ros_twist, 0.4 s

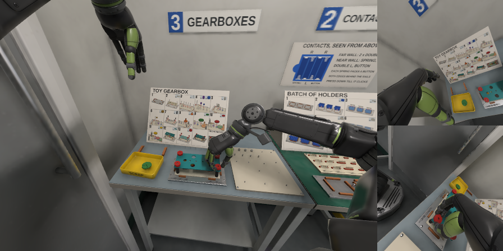R 389 -299 62, -3 -2 -100, 32 95 -3, 17, tips 15 31 124, 24 62 125, 6 63 125, -10 40 59, -21 40 53. L 522 -83 391, -1 0 -100, -94 34 1, 96, tips 15 12 123, 21 -106 124, 4 -106 125, -13 -107 121, -28 -104 102. Base. Camera 103 -42 445, 79 -37 -50, -42 -91 0

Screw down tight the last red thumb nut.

right_twist: {linear: {x: 0.002, y: 0.002, z: 0.002}, angular: {x: -0.04, y: -0.04, z: -1.73}}
right_gripper: {position: 0.002}
right_thumb: {thumb_x: 0.000, thumb_y: 0.000, thumb_z: 0.000}
right_index: {index_x: 0.000, index_y: 0.000, index_z: 0.000}
right_middle: {middle_x: 0.000, middle_y: 0.000, middle_z: 0.000}
right_ring: {ring_x: -0.002, ring_y: 0.002, ring_z: -0.002}
right_little: {little_x: 0.000, little_y: 0.001, little_z: -0.004}
left_twist: {linear: {x: 0.000, y: 0.000, z: 0.000}, angular: {x: 0.00, y: 0.00, z: 0.00}}
left_gripper: {position: 0.096}
left_thumb: {thumb_x: 0.000, thumb_y: 0.000, thumb_z: 0.000}
left_index: {index_x: 0.000, index_y: 0.000, index_z: 0.000}
left_middle: {middle_x: 0.000, middle_y: 0.000, middle_z: 0.000}
left_ring: {ring_x: 0.000, ring_y: 0.000, ring_z: 0.000}
left_little: {little_x: 0.000, little_y: 0.000, little_z: 0.000}
cmd_vel: {linear: {x: 0.000, y: 0.000}, angular: {z: 0.000}}
